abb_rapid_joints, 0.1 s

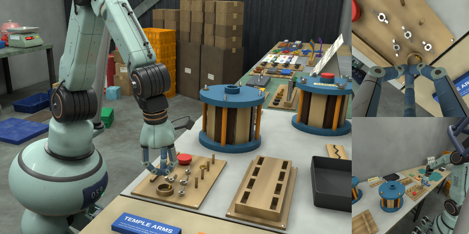R joints 27 2 120 17 48 38, 346 -140 65, 6 11 -99, 24 -97 -9, 0, tips 0 -9 142, 5 2 142, -6 2 142. Torso joints 121. Base. Camera 698 -905 516, -36 87 -33, 92 38 0
MoveAbsJ [27.2,2.2,119.8,17.1,48.0,38.0], vmax, fine, tool0;
g_MoveTo 0.0;
Set_thumb [0.0,-9.5,142.2];
Set_index [5.2,1.9,142.0];
Set_middle [-6.0,1.7,141.5];
Set_torso [120.5];
Set_base [0.0,0.0,0.0];

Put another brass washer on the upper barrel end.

MoveAbsJ [27.2,2.7,119.1,18.4,48.0,38.6], vmax, fine, tool0;
g_MoveTo 16.7;
Set_thumb [0.0,-16.4,146.3];
Set_index [14.4,8.6,146.6];
Set_middle [-14.4,8.2,146.6];
Set_base [0.1,0.0,0.0];
